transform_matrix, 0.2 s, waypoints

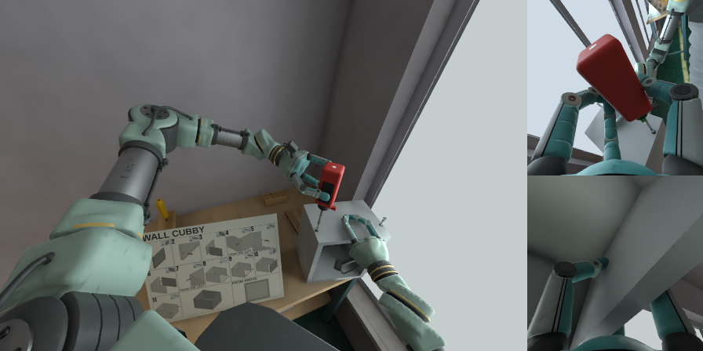R 555 -23 1057, 82 58 0, 0 0 100, 7, tips 0 -18 145, 4 7 145, -5 7 143. L 478 49 1221, -23 -96 -17, -97 24 0, 29, tips 0 39 146, 4 -13 140, -5 -13 140. Base. Head 28 36. Camera 102 41 1505, 71 38 -59, 47 -88 0
right matrix: -0.579 -0.001 0.816 0.555 0.816 0.001 0.579 -0.023 -0.001 1.000 0.000 1.057; gripper: 0.007; thumb: 0.000 -0.018 0.145; index: 0.004 0.007 0.145; middle: -0.005 0.007 0.143
left matrix: -0.044 -0.972 -0.232 0.478 -0.165 0.236 -0.958 0.049 0.985 -0.003 -0.170 1.221; gripper: 0.029; thumb: 0.000 0.039 0.146; index: 0.004 -0.013 0.140; middle: -0.005 -0.013 0.140
base: 0.000 0.000 0.000
head: 0.488 0.629

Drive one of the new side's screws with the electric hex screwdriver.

right matrix: -0.579 0.002 0.815 0.556 0.815 0.003 0.579 -0.022 -0.001 1.000 -0.003 1.057; gripper: 0.050; thumb: 0.000 0.021 0.115; index: -0.036 -0.021 0.089; middle: 0.033 -0.019 0.094
left matrix: -0.053 -0.965 -0.255 0.477 -0.167 0.260 -0.951 0.049 0.985 -0.008 -0.175 1.217; gripper: 0.028; thumb: 0.000 -0.009 0.119; index: -0.026 0.015 0.102; middle: 0.025 0.014 0.104
